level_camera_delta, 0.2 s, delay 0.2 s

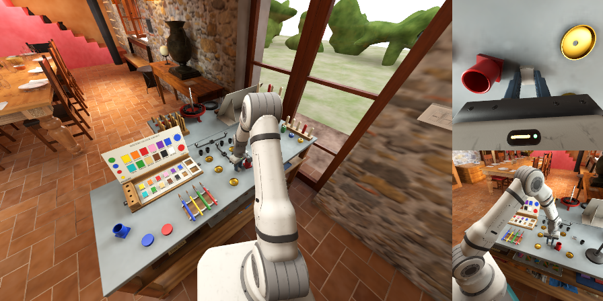R 75 722 612, 0 100 0, -73 1 -68, 25. Base. Camera 745, 0 68 73, 100 0 0

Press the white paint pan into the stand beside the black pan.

R498474499500501500475 B500500500
